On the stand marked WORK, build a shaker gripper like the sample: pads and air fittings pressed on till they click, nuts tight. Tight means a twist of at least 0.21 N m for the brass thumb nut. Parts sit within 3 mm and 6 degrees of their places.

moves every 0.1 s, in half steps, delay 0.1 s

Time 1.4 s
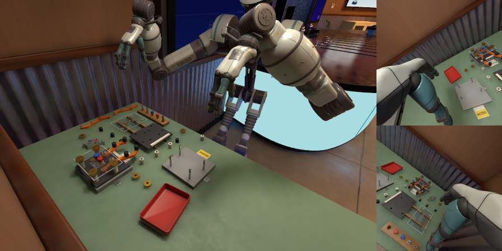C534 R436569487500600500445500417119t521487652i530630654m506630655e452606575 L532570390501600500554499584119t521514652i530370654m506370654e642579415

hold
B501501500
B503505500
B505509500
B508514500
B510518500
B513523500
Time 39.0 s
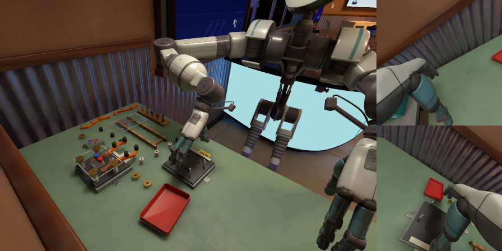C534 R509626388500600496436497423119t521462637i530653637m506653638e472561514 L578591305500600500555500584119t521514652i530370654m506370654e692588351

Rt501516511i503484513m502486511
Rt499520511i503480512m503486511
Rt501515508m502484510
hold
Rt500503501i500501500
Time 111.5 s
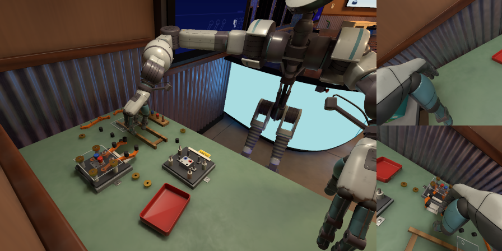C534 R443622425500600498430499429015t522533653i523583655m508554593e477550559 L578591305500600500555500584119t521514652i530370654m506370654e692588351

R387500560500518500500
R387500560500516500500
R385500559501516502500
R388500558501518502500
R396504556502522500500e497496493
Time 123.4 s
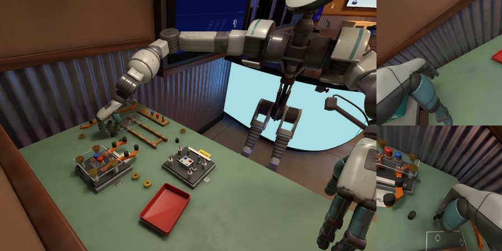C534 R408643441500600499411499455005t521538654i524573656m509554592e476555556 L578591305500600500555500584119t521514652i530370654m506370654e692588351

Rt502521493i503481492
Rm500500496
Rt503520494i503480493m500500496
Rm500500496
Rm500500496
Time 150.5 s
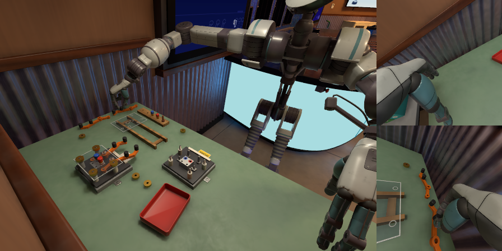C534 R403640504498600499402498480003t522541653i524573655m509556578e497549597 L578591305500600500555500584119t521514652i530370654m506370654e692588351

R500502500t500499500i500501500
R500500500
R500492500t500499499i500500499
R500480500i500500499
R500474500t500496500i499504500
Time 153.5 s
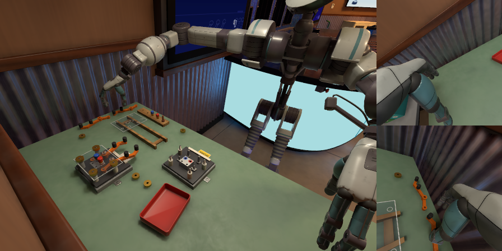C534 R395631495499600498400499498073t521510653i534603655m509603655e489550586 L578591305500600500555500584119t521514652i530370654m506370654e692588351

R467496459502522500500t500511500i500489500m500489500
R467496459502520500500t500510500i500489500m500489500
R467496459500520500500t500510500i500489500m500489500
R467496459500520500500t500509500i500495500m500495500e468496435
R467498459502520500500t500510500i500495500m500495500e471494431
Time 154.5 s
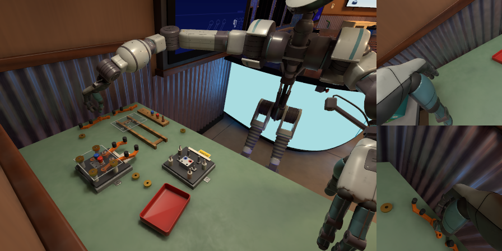C534 R378631474500600499407501537023t522535652i533579654m509579653e475552552 L578591305500600500555500584119t521514652i530370654m506370654e692588351

R489520485501508502500t501516496i499492498m500493497
R496518493500506502500t500499500i500501500m500501500
R498514500500504500500t499495502
R500508500500504500500m500505502
R500504500
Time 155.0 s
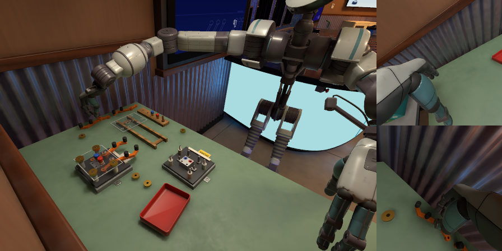C534 R376635472500600499410500543021t522538652i533579654m509580654e474553547 L578591305500600500555500584119t521514652i530370654m506370654e692588351

R500502500
hold
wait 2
R500510500
R500522500
R500532500
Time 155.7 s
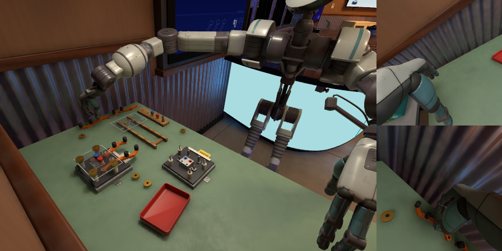C534 R376637472500600499410500544026t521534654i534581654m509581654e474554546 L578591305500600500555500584119t521514652i530370654m506370654e692588351

R500536500
R500532500
R500522500
hold
hold
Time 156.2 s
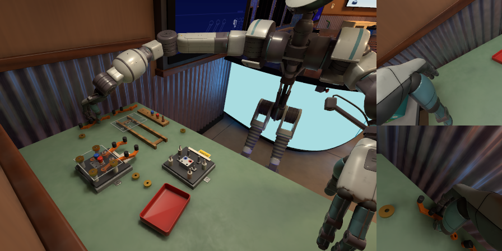C534 R376644472500600499410500544026t521534654i534581654m509581654e473556544 L578591305500600500555500584119t521514652i530370654m506370654e692588351

R500502502
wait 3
Rt500505499i500498500m500497500
Rt500507499i500496500m500495500
Rt500506500m500495500
Ri500496500m500495500
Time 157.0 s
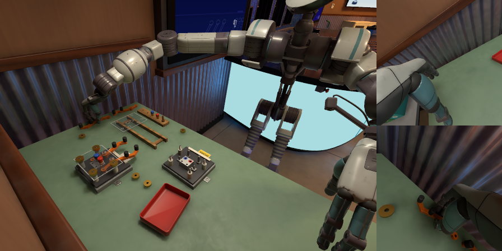C534 R376644472500600499410500544018t521539653i534578654m509578654e473556544 L578591305500600500555500584119t521514652i530370654m506370654e692588351

Rt500503500i500496500m500495500
Rt500505500i500496500m500495500
Rt500505500i500496500m500495500
Rt500500499i500496501m500500499
Rt500499499i500496500m500500499
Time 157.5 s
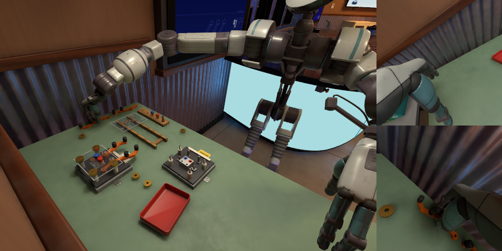C534 R376644472500600499410500544010t521542654i534573655m509572655e473556544 L578591305500600500555500584119t521514652i530370654m506370654e692588351

Rt500507498i500499499m500497498
Rt501515497i499497498m500493498
Rt502521494i499495497m499491497
Ri498493497m499490496
R498494500502498500500i498492497
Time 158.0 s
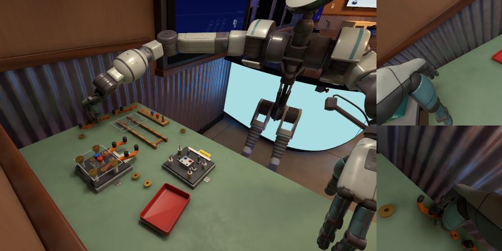C534 R376644472500600499410500544008t521544653i534572654m509572655e473556544 L578591305500600500555500584119t521514652i530370654m506370654e692588351

R498478500502492500500e504484511
R516462492500484500500
R546452478498476500500
R565460470498462500500
R565472468500446500500
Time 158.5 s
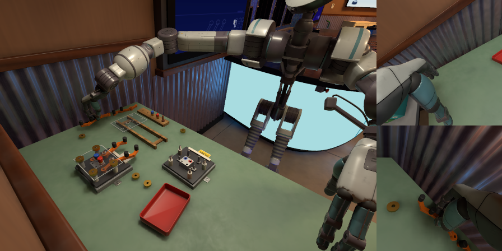C534 R382637469499600500405500530007t522544653i533573654m509571654e475553553 L578591305500600500555500584119t521514652i530370654m506370654e692588351

R572484466500434500500
R586488459499430498500
R600488452499430498500
R607486447499430498500
R609482446499430498500
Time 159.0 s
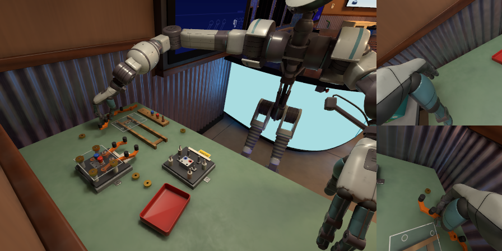C534 R404632458499600501405499470007t522544653i533573654m509571654e480551568 L578591305500600500555500584119t521514652i530370654m506370654e692588351

R611484446497430495500
R611486446499430496500
R609486446499430496500
R609484446499430496500
R609484446497430495500e493494488
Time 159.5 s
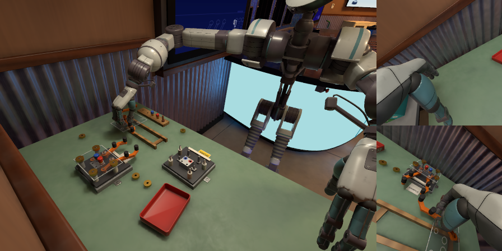C534 R431629445499600501437500423007t522544653i533573654m509571654e482551572 L578591305500600500555500584119t521514652i530370654m506370654e692588351

R610484444499430496500e489492477
R612482444499428498500e486496466
R612484444499430498500e483498459
R609484446499430496500
R610482444501430496500t500517495m499490496
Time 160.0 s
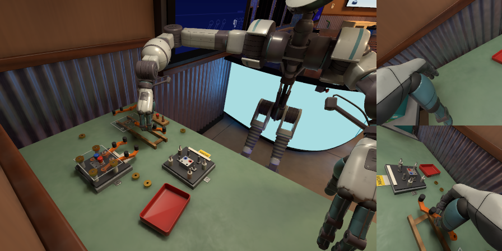C534 R463624429499600501503501400007t522544653i533573654m509571654e478550563 L578591305500600500555500584119t521514652i530370654m506370654e692588351

R610484444501430496500
R609486446501430496500e477500416
R605486449500430498500e479498409
R591486454500430498500e481500405
R575492462501430496500e485506406
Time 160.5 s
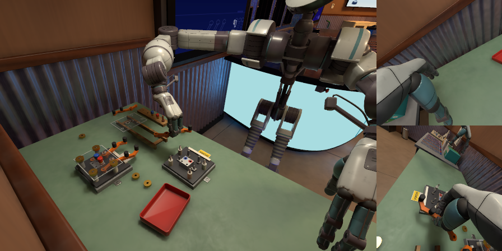C534 R492620415498600500563502422007t522543654i533572654m509571654e473550541 L578591305500600500555500584119t521514652i530370654m506370654e692588351

R566502466501440496500e490508411
R564514466500458498500e494510422
R552524473500474498500e497512442
R528532488502482499500
R507524497500488498500
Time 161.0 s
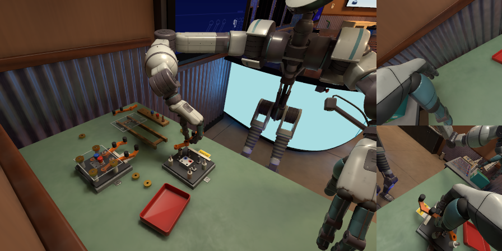C534 R508623407499600500589501454007t522543654i533572654m509571654e471553524 L578591305500600500555500584119t521514652i530370654m506370654e692588351

R500516502500494498500
hold
hold
hold
R500500500502492511500
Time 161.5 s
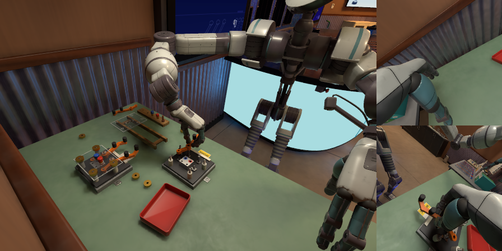C534 R508626407500600501591501458007t522543654i533572654m509571654e471554523 L578591305500600500555500584119t521514652i530370654m506370654e692588351

R500500500504486517500
R502498499504490511500t500518494i500493498m499490495
hold
hold
hold
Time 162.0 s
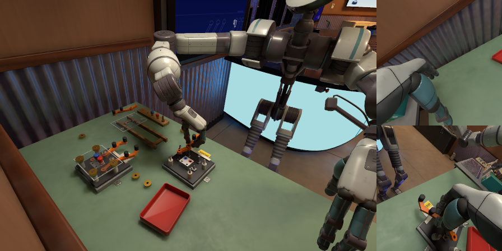C534 R508626407492600502593509464007t522543654i534572654m509570654e471553520 L578591305500600500555500584119t521514652i530370654m506370654e692588351

R500502500
R500504500502500500500
R502506500
R500506500
R500506500
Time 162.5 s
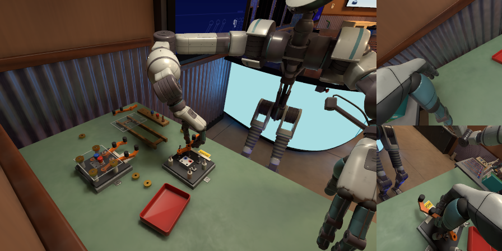C534 R508627407492600503593509464007t522543654i534572654m509570654e471553519 L578591305500600500555500584119t521514652i530370654m506370654e692588351

R500504500
R500506500
R500506500
R500504500
hold
